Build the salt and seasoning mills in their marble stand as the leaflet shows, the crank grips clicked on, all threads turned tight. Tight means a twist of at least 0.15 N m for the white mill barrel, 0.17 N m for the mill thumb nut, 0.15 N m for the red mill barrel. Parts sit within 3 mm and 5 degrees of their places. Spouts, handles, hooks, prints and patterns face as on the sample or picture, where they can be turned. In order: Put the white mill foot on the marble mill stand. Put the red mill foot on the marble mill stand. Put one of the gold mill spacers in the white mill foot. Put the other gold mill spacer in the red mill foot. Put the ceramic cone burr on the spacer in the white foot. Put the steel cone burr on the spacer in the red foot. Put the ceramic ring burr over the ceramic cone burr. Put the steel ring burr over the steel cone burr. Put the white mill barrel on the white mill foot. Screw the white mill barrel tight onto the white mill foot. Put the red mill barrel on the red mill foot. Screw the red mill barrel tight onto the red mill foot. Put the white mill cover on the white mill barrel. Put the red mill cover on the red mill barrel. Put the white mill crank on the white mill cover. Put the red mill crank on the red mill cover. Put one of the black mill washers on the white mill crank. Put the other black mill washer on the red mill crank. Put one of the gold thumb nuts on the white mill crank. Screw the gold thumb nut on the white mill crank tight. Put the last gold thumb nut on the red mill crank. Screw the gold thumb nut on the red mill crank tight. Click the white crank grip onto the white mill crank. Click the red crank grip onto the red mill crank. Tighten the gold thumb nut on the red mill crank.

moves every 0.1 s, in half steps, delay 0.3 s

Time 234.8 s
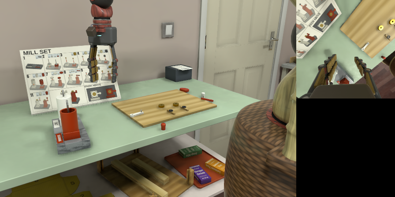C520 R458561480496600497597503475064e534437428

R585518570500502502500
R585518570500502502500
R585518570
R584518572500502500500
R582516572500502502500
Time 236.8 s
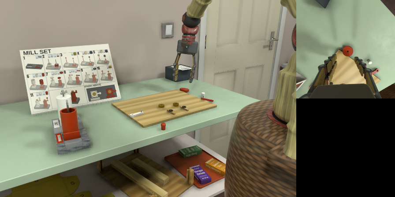C520 R540583551488599491595509469064e570458471

hold
hold
hold
hold
R497496495
R497498493
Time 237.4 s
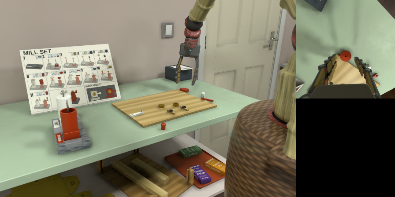C520 R541585553488599491595509469064e570459472

hold
R499496496
hold
hold
R500512498502500500500
R500526498504500501500
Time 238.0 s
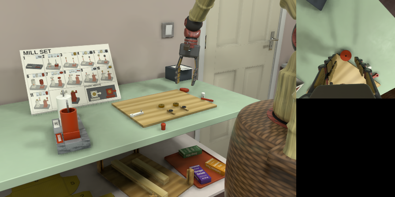C520 R541585552488599491595509469064e570459472

R500534498
R498526498
R498518498
R498510498
R498504498
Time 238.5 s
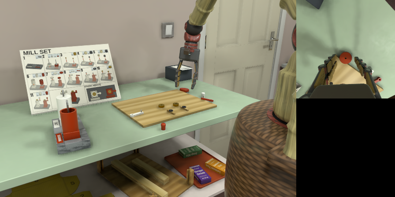C520 R541592553488599492595509469064e570462473

hold
hold
hold
R500496498502500498480
hold
hold
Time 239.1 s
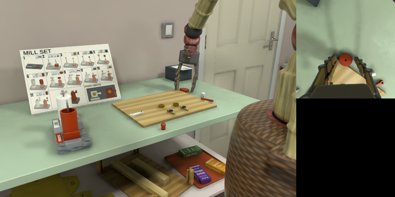C520 R540594553488599493595510469064e569463474

hold
hold
hold
R501496496
hold
